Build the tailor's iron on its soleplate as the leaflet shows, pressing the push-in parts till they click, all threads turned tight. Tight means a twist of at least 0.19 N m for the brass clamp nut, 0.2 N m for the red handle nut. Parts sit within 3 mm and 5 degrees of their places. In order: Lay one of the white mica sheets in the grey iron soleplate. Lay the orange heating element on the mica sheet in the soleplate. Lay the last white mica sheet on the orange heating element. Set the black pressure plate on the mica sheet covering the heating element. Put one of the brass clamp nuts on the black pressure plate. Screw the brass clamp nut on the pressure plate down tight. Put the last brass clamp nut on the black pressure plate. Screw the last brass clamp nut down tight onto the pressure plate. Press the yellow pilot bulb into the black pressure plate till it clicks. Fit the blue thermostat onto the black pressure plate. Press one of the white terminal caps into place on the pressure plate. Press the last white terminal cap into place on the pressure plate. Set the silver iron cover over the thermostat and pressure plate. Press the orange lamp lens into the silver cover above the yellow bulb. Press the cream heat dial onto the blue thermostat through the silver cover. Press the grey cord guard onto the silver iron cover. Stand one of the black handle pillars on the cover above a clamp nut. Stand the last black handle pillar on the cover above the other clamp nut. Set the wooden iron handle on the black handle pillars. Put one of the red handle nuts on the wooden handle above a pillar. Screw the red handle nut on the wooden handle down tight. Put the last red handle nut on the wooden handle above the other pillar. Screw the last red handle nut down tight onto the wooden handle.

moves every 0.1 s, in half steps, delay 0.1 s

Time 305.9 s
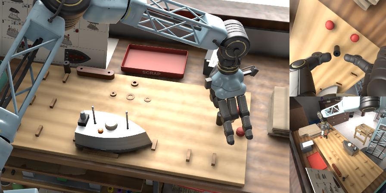C545 R558755484500600498530498405033t500470658i530622659m500527660r470624657e452641467

R499532498
R500520500
R500510500
hold
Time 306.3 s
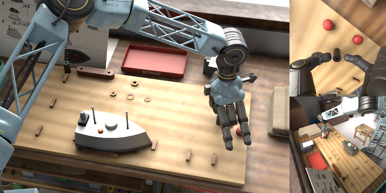C545 R558761485500600498530498405033t500470658i530622659m500527660r470624657e453644468

hold
Rt500502500m500499500
Rt500505500m500495500
hold
Rt500504500m500495500
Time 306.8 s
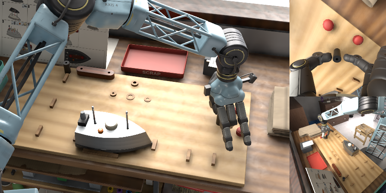C545 R558761485500600498530498405029t500473658i530622659m500525660r470624657e453644468

Rt500503500m500495500
Rm500495500
Rt500503500m500495500
Rt500503500m500495500
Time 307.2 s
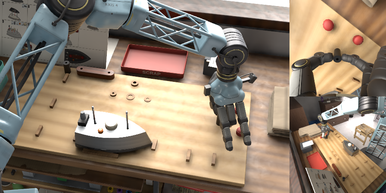C545 R558761485500600498530498405020t500476658i530622659m500519660r470624657e453644468

Rt500500499i500502498m500498499
Rt500503498i500499500m500494497r500495504
Rt500506496i500496504m500489494r500493506
Rt500507496i500493506m500488493r500492506
Rt500509497i500493505m500487494r500492506
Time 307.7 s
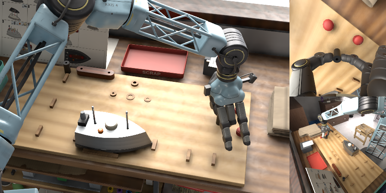C545 R558761485500600498530498405016t500477657i530618663m500517659r470620661e453644468

Ri500493505r500492506
Ri500493505r500492505
Ri500493505r500492505
Ri500494504r500492505
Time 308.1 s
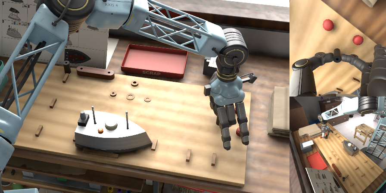C545 R558761485500600498530498405016t500478657i530610669m500517660r470610668e453644468

Ri500497502r500492505
R500494500i500501499r500492504
R500486500i500500499r500492504
R500476500i500499500r500493504
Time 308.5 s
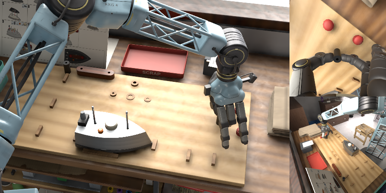C545 R558760485500600498530498405016t500478657i530606671m500517660r470601673e453644468

R499468498i500496502r500495503e492486499
R499456498i500493503e486480498
R496438498e484468495
R478424497i500494503e470450490
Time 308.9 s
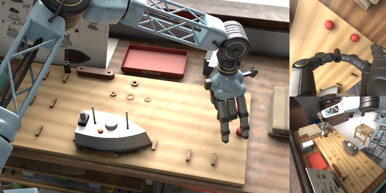C545 R558753484501600498530498405016t500478657i530601674m500517660r470595676e452641468

R452418489i500495502e446436491
R421422482e420426490
R396428476e400420488
R381438472e391422482
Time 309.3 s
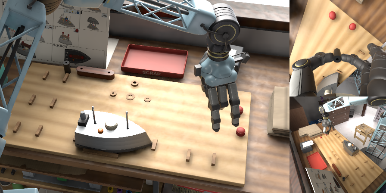C545 R546737482501600499530499405016t500478657i530595676m500517660r470595676e442629466

R375446471e385426477
R373452471e385430471
R371458469e385434464
R369462469e386438458
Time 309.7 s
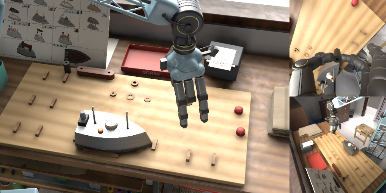C545 R522727476501600499530499405016t500478657i530594676m500517660r470595676e419613461

R371466469e389444453
R378470472498498501500e395452451
R391476475e408460452
R410484480e426470458
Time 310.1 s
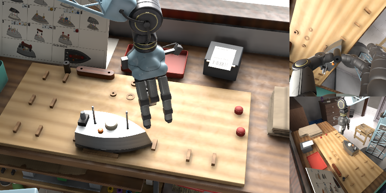C545 R497720470501600500531499405016t500478657i530594676m500517660r470595676e397601451

R436492485e450482470
R463498491e471492485
R485500496
R496500498
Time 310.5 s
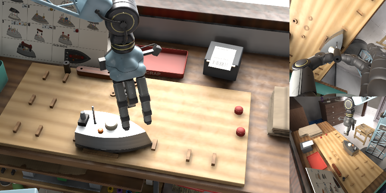C545 R485719467501600499531499405016t500478657i530594676m500517660r470595676e385596444

hold
hold
R501508502498500501500
R500520503
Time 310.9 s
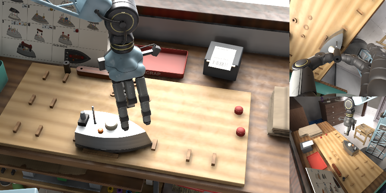C545 R485719467501600499531499405016t500478657i530594676m500517660r470595676e385596444

R501534504498500501500
R500540503498500501500
R501534502
R500524500
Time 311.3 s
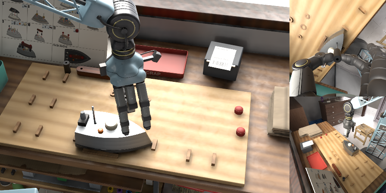C545 R485726467499600497531498405016t500478657i530594676m500517660r470595676e387599447

R500514497
R499510498
hold
hold
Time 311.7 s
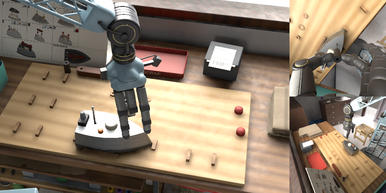C545 R485729467499600497531498405016t500478657i530594676m500517660r470595676e388601449

hold
R500516500
R500534500e504522519
R500558500
R500570500
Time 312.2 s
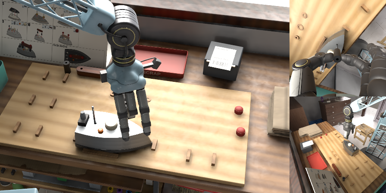C545 R485732467499600497531498405016t500478657i530594676m500517660r470595676e389602451

R500566500
R501550502
R500530500
R502516499
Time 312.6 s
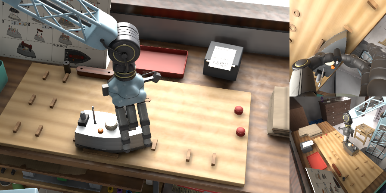C545 R485744468499600497531498405016t500478657i530594676m500517660r470595676e392608456

R500506500
R500502500
hold
hold
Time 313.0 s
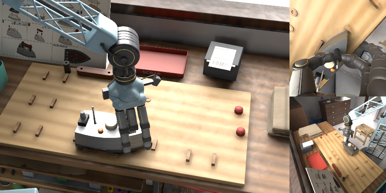C545 R485746467500600497531498405017t500478658i530594676m500518660r470595676e393609457

Rt500504499m500493497
Rt500501500m500499500
Rt500499500m500501500
hold
Rt500499500
Rt500499500m500501500
Rt500495500i500502499m500505500r500502499
Rt500491501i500515492m500510500r500515492
Rt500492500i500520489m500508500r500519489
Rt500497500m500504500r500523486
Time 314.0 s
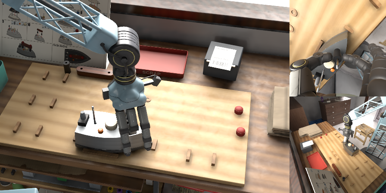C545 R485747467500600497531498405030t500472658i530602673m500525660r470602673e393609457

Ri500514490r500516489
Ri500512491r500511491
Rt500501500i500510492r500506495
hold
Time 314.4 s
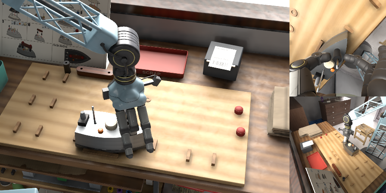C545 R485747467500600497531498405034t500470658i530620660m500527660r470622660e393609457

Rr500502498
hold
R500494500
R500484500
R500470500
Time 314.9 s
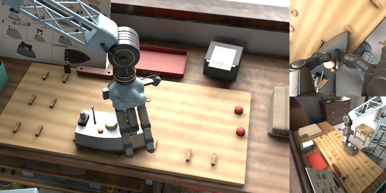C545 R485746467500600497531498405033t500470658i530624657m500527660r470624657e393609457

R500456500e484484485
R500442500
R500426500
R500422503
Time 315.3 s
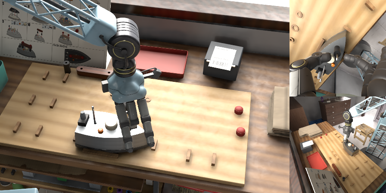C545 R485738468500600498531498405033t500470658i530624657m500527660r470624657e390606453

R494432509
R481454527
R466472551498496501500e462504493
R451488575500494500500e455518504
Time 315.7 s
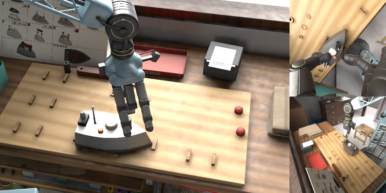C545 R484725470500600498531498405033t500470658i530624657m500527660r470624657e386599447

R438502594500494500500
R431516605500494500500
R431524607500494500500
R431530605503494500500e464542519
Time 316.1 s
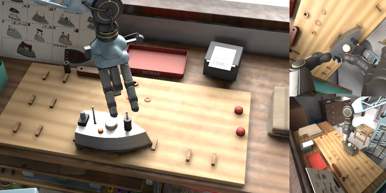C545 R473724487500600497534497406033t500470658i530624657m500527660r470624657e377604448

R431532605503494500500e466546521
R430536603503492500500e471548522
R431540605503492500500e478548524
R433542603503494500500e481550524
